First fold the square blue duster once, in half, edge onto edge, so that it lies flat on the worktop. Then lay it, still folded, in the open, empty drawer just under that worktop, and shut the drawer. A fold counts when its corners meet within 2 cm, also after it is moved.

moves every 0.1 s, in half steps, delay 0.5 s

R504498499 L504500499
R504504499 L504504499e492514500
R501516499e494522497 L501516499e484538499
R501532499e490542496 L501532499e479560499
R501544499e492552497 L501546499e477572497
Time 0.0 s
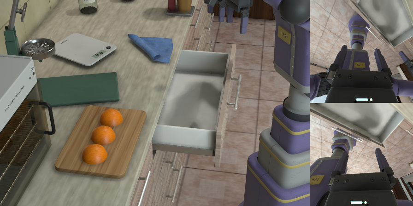C535 R543693648500600500462500593068e563662698 L552673589500600500462500593068e582637542

R503552500e496554499 L504554499e479574496
R504550499e496552499 L504552499e480568497
R504546499e494548497 L504546499e484562499
R504542499e494548497 L504542499e486558500
R503538500e494546497 L504540499e484556501
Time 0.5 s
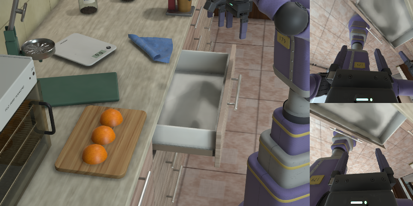C535 R543699648500600500462500593068e562667698 L552679589500600500462500593068e579644542

R503532500e492544497 L503532500e486552503
R504518499e490534496 L504518501e489538506
L506504500e493518504
Le496506501
hold
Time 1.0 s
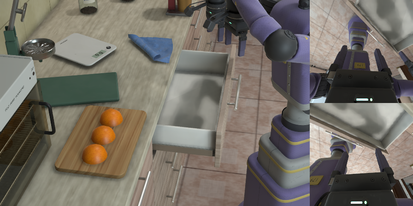C535 R543712648500600500462500593068e561682698 L552693589500600500462500593068e574662541

hold
hold
R490504504500506500495
R475510509500512500490
R452518514500520500500
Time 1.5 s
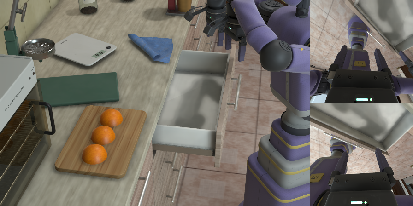C535 R543716648500600500462500593068e561688697 L552696589500600500462500593068e572670542

R434524522501528501495
R424528526501532501500
R417530527500534503495
R415530526500534503500
R417530527501534501497
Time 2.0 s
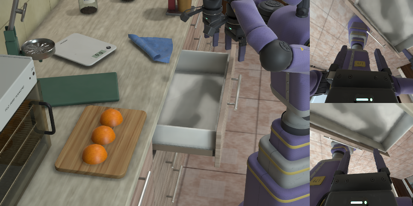C535 R539717650500600500468500595058e561689698 L552696589500600500462500593068e572670542

R421530526501534501500
R427528523500532503500
R445518519501524504500
R466510511503514503500
R484504504501506501500
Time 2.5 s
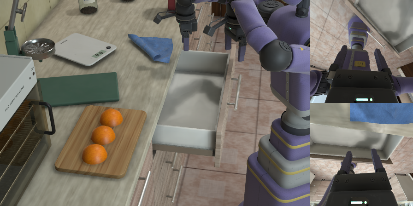C535 R516726657501600500499500600045e557691695 L552696589500600500462500593068e572670542

hold
hold
hold
hold
hold
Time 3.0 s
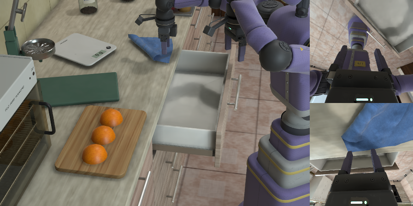C535 R500732663501600500520499598045e550692690 L552696589500600500462500593068e572670541

R506496497
hold
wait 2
R504514499
R507528499
R507530499
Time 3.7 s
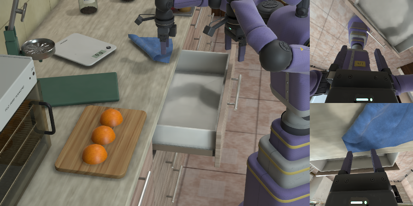C535 R500732663500600501521499598045e549692689 L552696589500600500462500593068e572670541

R504528499
R504524499
R503516500
R503512500
hold
hold
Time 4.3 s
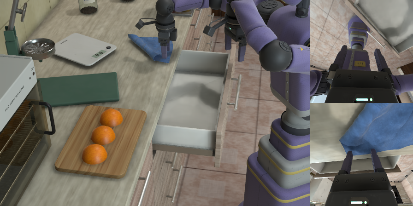C535 R501737662500600500521499598045e550694690 L552696589500600500462500593068e572670542

R503512500500502500500
hold
hold
R503510494 L500500500
R501508487 L499502499500502503496e503494500
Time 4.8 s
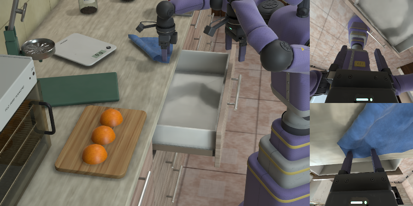C535 R501739662500600500521500598045e550694690 L552696589500600500462500593068e572670542

R497506475 L493504496499506504500e507490496
R496504462 L489506494499508507494e506492497
R493502451 L484510493500508508500e503498497
R491502443e469498466 L483512494499510510500e501498499
R493502442 L482512493499512510500e501498499
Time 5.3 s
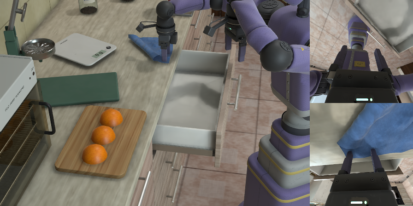C535 R501739662500600500521500598045e550694690 L552696589500600500462500593068e572670542

R493502442 L482510493499512510495e501502496
R493502442 L480510494497510511500e497506500
R491502441 L482512496499510510500e497510497
R491502441 L482512496499512510500
R491502441 L482512493499512510496
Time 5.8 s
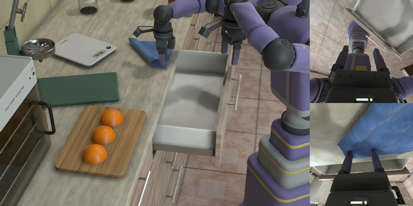C535 R498739652500600500521500598045e544694684 L547699588494600499469499595062e574669541

R493502442 L482512493499510510500
R493502442 L480512494499510510500
R491504441 L482512496499512510500
R491504443 L482512496496512510497
R493502448 L483512494497510508500
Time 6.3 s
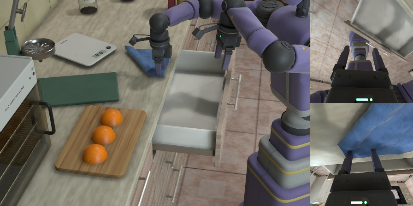C535 R495739636500600500522500598045e537695674 L541702587484599498480499598057e574670540

R494504452 L483510494500508508500
R497504463 L490506496500506506500
R500502477 L494504497499504504500
R503492489
R503482500501498501500 L499500501
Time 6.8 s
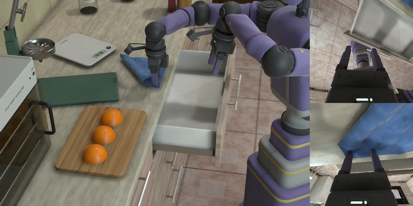C535 R492739621500600500522500598045e532695660 L535706585475597498491500600050e573673539

R506468520501494507500 L487506510500504506500
R509458542501492513494 L472516517501508510500
R509464565503488520500 L453526530501514513500
R509474579503484523488 L437534539500516517500
R509486582503484523500 L427540543500518520500
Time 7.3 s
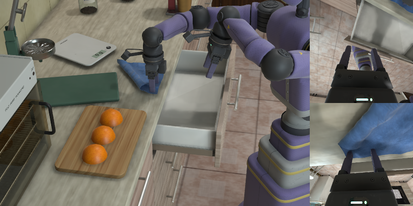C535 R490739612500600500522500598045e530695652 L531708585471596499496500600050e573674538

R509496576503486523500 L425540544503518520489
R509500562502488518500 L425540544503516520500
R509500548501490513500 L424540543503514520480
R506500528501494507500 L424538540503512517500
R501500510 L428534536504510516500
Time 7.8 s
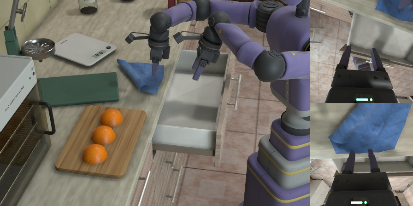C535 R491730626486599501512501599031e534692668 L520714591462592502506500600050e568679543

R501498501 L445526527504508513500
R504498499 L465518516501504510500
L484508507
hold
hold
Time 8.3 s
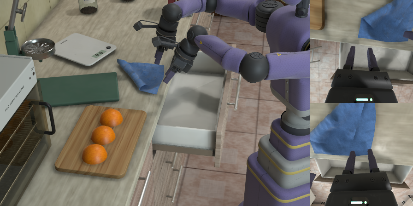C535 R493730641471596500501500600031e543693683 L498725604449585510520500598030e562688558

hold
hold
hold
L508496497
hold
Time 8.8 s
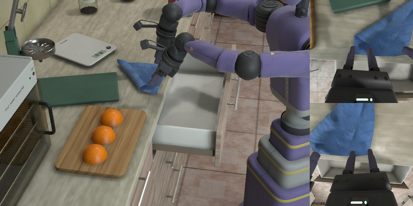C535 R492730642471596500501500600031e544693683 L489730608444581514524500597030e560692567

hold
L507498499
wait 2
R508508500501504501500 L506508500
R514520500501510501500e500500500 L507522501
R516528499500510500500 L507528501
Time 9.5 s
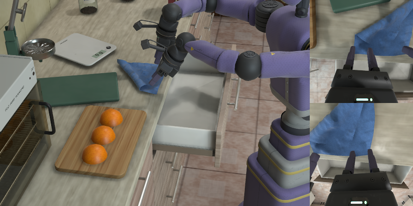C535 R492730642471596500501500600031e543693683 L489730608443581514524500597030e561692566

R510530499500506500500 L506530500
R507526499500504500500 L504526499
R506518500 L506520500
R503510500 L507510499e499500507
R504504499500500500497
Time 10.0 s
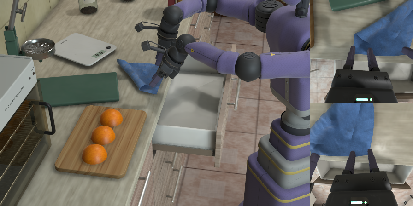C535 R494733642470596502505499600031e544693684 L489732608443581514524500597030e561693566

R503504500500500500496
R503504500500500500509
hold
hold
hold
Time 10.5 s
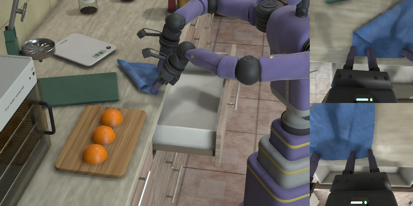C535 R495738642470595503508500600031e544694684 L489738609443581514524500597030e561696567

hold
R501504499501500499490 L504504499500500497490
R501504499501500499490 L503504497500500497490
R501504499500500500490 L503504497500500500490
R501504501500500500503
hold
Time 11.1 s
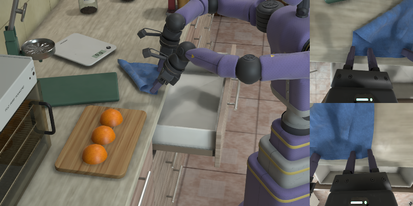C535 R495738642470595503508500600029e544695684 L489738609443581514524500597030e561695567

hold
hold
hold
L504504499501500499503
hold
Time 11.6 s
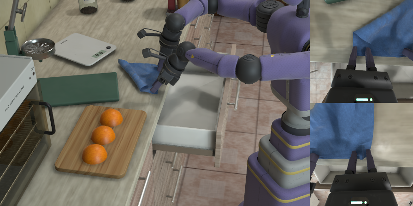C535 R495738642470595503508500600023e544695684 L489738609443581514524500597020e561695567

hold
hold
L504504499499500499497
hold
hold
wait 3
